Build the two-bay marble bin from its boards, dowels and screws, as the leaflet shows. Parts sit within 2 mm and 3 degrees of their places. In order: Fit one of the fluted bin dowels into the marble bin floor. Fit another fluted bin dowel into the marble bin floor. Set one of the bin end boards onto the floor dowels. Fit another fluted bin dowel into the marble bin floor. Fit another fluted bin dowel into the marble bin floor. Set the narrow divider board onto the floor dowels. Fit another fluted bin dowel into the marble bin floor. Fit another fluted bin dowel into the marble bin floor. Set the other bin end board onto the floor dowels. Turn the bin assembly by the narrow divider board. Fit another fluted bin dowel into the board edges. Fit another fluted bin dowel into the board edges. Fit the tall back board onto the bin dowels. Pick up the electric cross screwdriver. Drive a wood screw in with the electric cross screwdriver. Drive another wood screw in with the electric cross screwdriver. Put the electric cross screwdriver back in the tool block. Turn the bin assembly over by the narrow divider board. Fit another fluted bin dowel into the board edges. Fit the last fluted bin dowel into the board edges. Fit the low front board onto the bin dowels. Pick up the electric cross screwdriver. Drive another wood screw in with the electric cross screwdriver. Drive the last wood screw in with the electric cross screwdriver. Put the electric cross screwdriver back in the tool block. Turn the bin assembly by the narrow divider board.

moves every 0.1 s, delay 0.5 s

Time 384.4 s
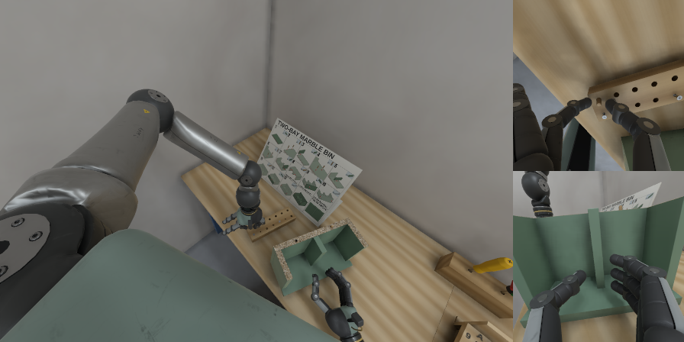C550 R556673280476499597597500524036t500472645i523525647m500526647r477526646e610614186 L495682327500600500600500506020t500519645i523398629m500482647r477398629e439563346

Lt500495500m500505500
hold
Lt500495500m500505500
L499500499501499500500t500495500m500505500
Lm500505500
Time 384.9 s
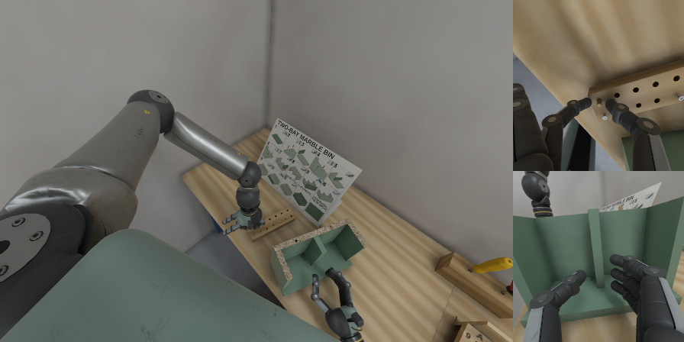C550 R556673280476499597597500524036t500472645i523526647m500526647r477526646e610614186 L495682327500600500600500506019t500519645i523398629m500483647r477398629e439563346

L499499499500500500500t500495500m500505500
Lt500499500m500502499
Lt500496498i500501501m500507496r500501501
L500500500t500495497i500505504m500511495r500505505
